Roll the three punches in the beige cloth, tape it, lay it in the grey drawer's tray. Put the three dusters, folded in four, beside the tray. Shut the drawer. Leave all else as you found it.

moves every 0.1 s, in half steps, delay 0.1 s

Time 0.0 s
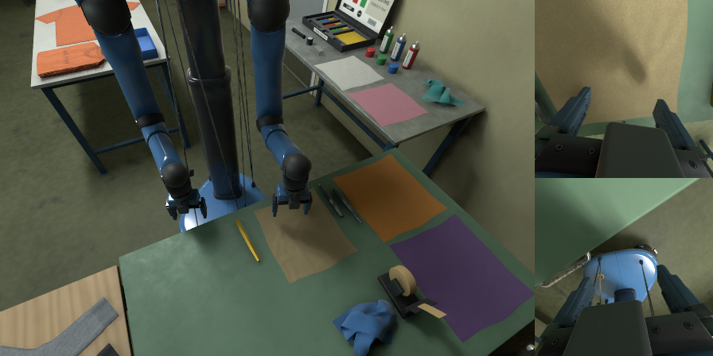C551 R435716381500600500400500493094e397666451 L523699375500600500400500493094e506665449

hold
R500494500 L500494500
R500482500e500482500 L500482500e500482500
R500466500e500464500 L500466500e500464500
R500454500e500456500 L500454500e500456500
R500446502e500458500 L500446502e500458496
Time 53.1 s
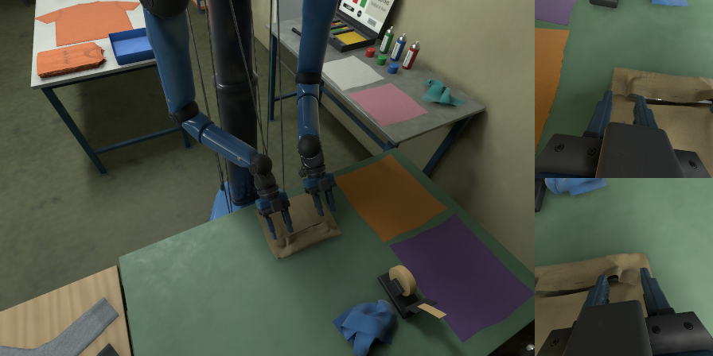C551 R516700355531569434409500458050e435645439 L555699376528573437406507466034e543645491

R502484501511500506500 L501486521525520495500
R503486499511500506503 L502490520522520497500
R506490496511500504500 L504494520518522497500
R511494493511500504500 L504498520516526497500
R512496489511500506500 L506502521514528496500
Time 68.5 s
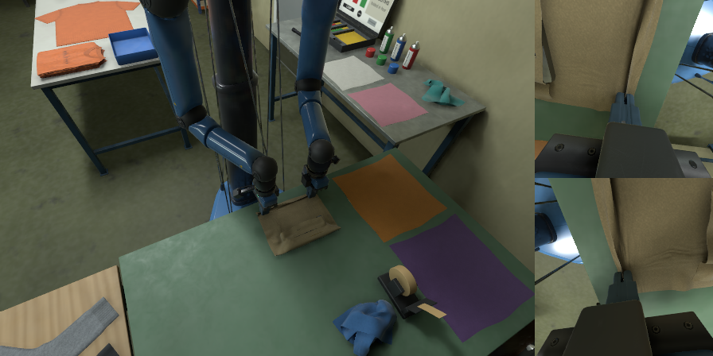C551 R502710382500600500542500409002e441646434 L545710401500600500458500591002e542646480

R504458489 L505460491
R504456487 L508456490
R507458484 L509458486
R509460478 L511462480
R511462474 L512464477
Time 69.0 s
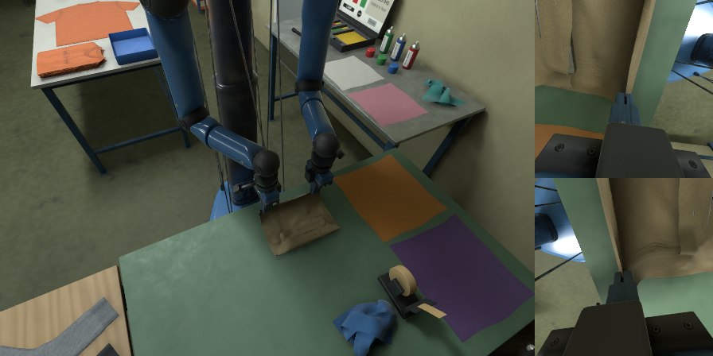C551 R503700379501600500542499409002e444646432 L547700398500600500458500591002e542646478

R513466473 L513466473
R514468469 L514470471
R515470467 L514474471
R515474467501502503500 L514476469
R516480463 L517480466502500501500
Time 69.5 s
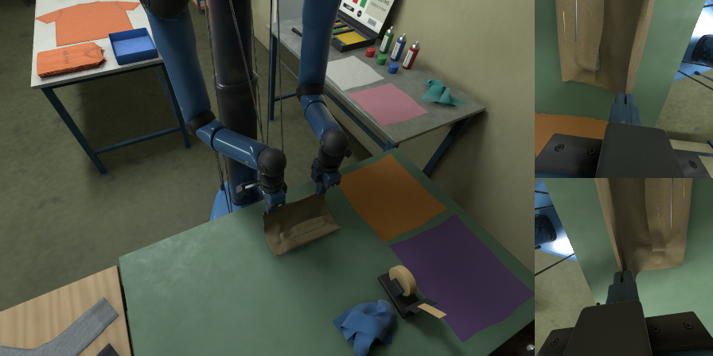C551 R507690371500600500542500409002e450645426 L550691391500600500458500591002e543645469

R517484459502500501500 L519484462
R519488460 L519488460502500501500
R519490460501500503500 L519490462502500501500
R517496459503500503500 L519496462504500501500
R517502459504500501500 L519502462504500501500
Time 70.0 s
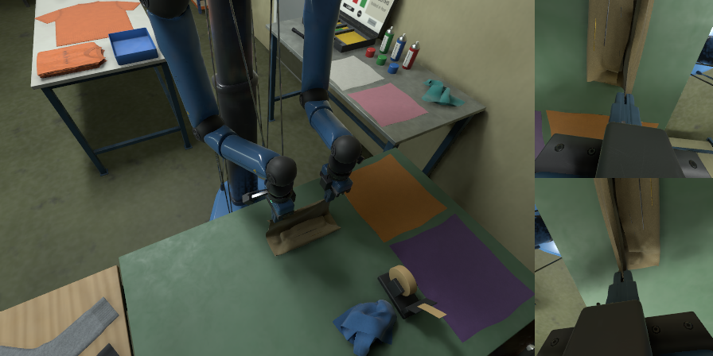C551 R512686360499600502541502409002e459643417 L555687380499600502458498591002e545644457

R517506459504500501500 L519504462504500501500
R517508461505500504500 L519508462506500502500
R516514463505500504500 L518514464506500502500
R516520463506500502500 L515520467506500502500
R515524467508500502500 L514524469508500502500
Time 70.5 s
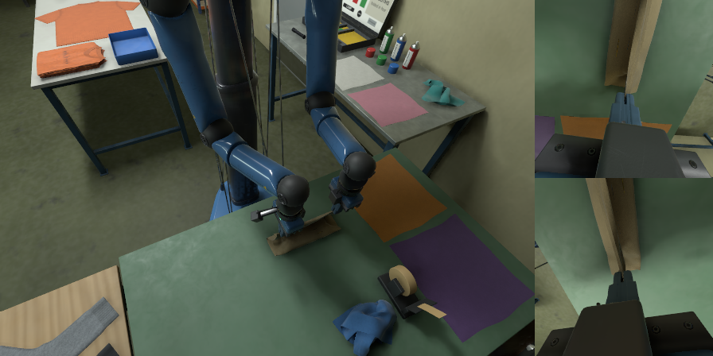C551 R517688349497600507541507409002e467639406 L560689370497600507458492591002e548639444

R514528471507500504500 L514524471507500504500
R512532475507500504500 L512528475507500504500
R512534477507500504500 L511534478508500502500
R509538480506500502500 L510538482508500502500
R507540484506500502500 L507538485506500502500
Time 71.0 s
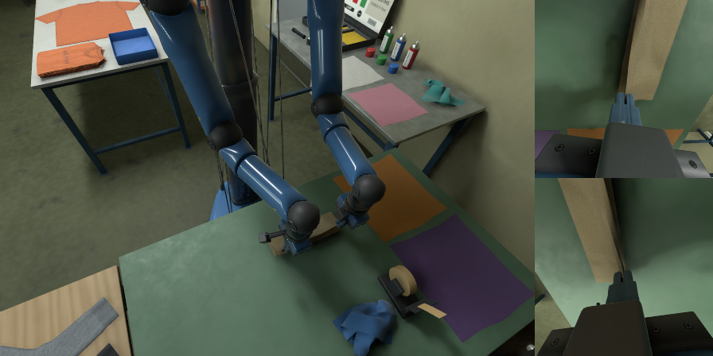C551 R520697341493599514541516410002e474632395 L563697362493599515459484590002e551633432

R504542487507500504500 L504538489505500504500
R503540490507500504500 L504540493507500504500
R501534496506500502500 L503534497506500502500
R500526500504500501500 L500522500504500501500
R499512502 L499510502
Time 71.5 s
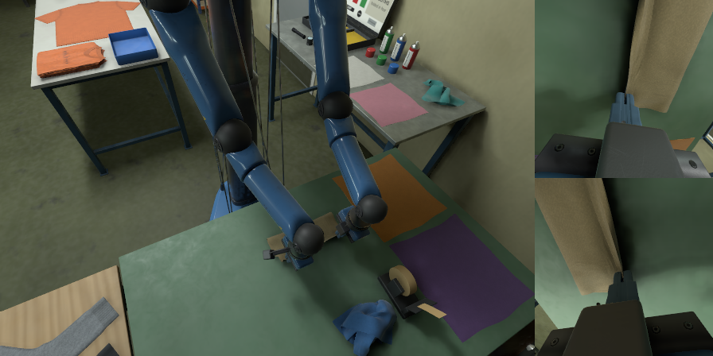C551 R522708338491597521540523412002e481623385 L565708359490597521460477589002e554626421

R499502502 L499502502
hold
hold
hold
R501500496496500499510 L503500497497500497510
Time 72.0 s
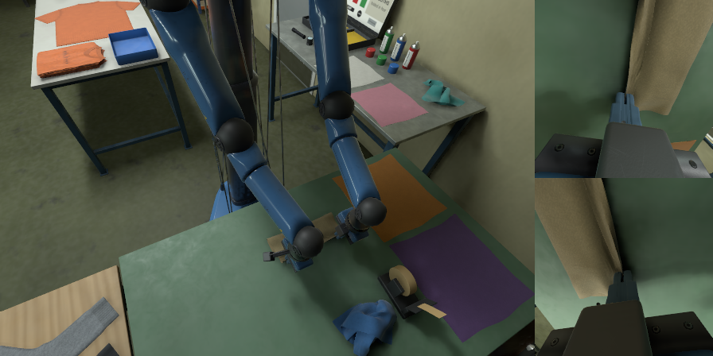C551 R522709338490597522540524412002e482621384 L564709359490597521460476588002e554625420

R502500492492500498511 L504502493493500496512
R502500492490500497500 L505502491493500496500
R502500492490500497512 L504500493493500496500
R504500493491500495500 L502498492491500495500
R505500491491500495500 L502500492490500497500
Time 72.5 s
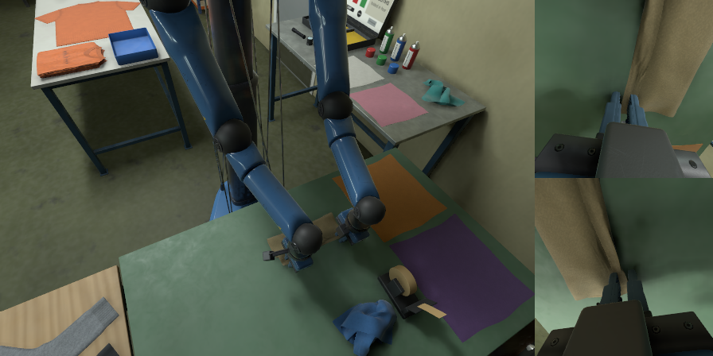C551 R522709337492599515541517410014e480624386 L565709358493598516459482589014e554627422

R504502493491500495500 L503500490490500497500
R505500491490500497500 L505502491491500495500
R506500489492500498500 L506500489491500495503
R507500485493500496503 L507500485490500497500
R508500482493500496500 L508500482492500498500
